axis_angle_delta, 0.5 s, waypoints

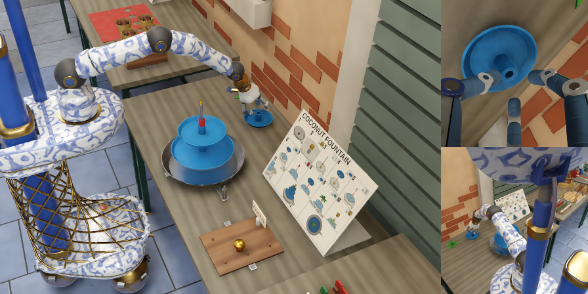R 765 -112 809, 47 4 -88, 88 10 47, 40, tips 0 -28 146, 24 14 146, -24 14 146. Base. Camera -58 -1560 2046, 31 69 -66, 91 -41 0

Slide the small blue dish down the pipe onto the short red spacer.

position: 0.1 0.1 -3.6; rotation: -0.45 0.88 -0.16 0.8; gripper: 4.0; thumb: 0.0 0.0 0.0; index: 0.0 0.0 0.0; middle: 0.0 0.0 0.0
base: 0.0 0.0 0.0
